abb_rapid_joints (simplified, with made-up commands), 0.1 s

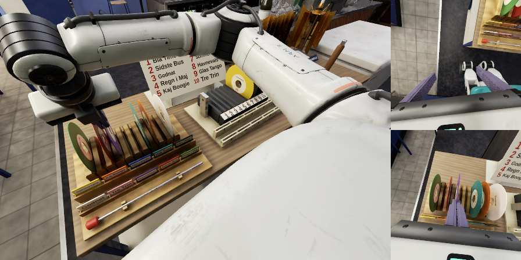R joints 96 21 -86 104 69 -96 90, 518 -56 993, 47 -7 -88, -15 -99 0, 1. L joints 123 73 -87 134 -58 107 -107, 270 280 1062, 0 0 -100, 12 -99 0, 128. Torso joints 336. Base. Head -41 49. Camera 130 -51 1303, 50 -43 -75, -65 -76 0
T_ROB_R: MoveAbsJ [96.1,20.6,-85.7,103.8,68.9,-95.6,89.7], v10, fine, tool0;
T_ROB_R: g_MoveTo 0.7;
T_ROB_L: MoveAbsJ [122.8,73.1,-86.6,134.1,-57.8,107.4,-106.9], v10, fine, tool0;
T_ROB_L: g_MoveTo 128.0;
Set_torso [336.2];
Set_base [0.0,0.0,0.0];
Set_head [-40.6,48.6];

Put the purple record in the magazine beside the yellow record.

T_ROB_R: MoveAbsJ [100.4,19.7,-82.1,106.9,74.4,-100.8,92.7], v300, fine, tool0;
T_ROB_R: g_MoveTo 0.0;
T_ROB_L: MoveAbsJ [122.9,73.0,-86.6,134.0,-57.8,107.5,-106.9], v10, fine, tool0;
Set_head [-40.6,48.5];
